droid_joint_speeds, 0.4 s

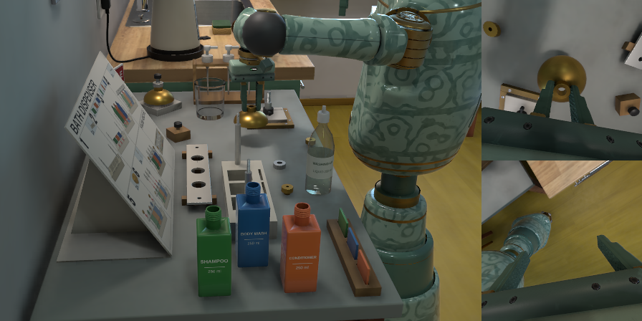R joints 50 126 -28 137 157 -106 57, 215 -410 262, 1 0 -100, 0 -100 0, 110. L joints 102 32 -103 113 -115 95 -17, 404 112 100, -1 0 -100, 92 39 0, 25. Torso joints 408. Base. Camera 106 1564 651, 20 -88 -43, -97 -22 1

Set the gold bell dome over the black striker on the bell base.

[0.00, 0.00, 0.00, 0.00, 0.00, 0.00, 0.00, 0.00, 0.12, -0.64, 0.24, -0.34, 0.15, 0.22, 0.37, 1.00, 0.000, 0.000, 0.000, 0.000]
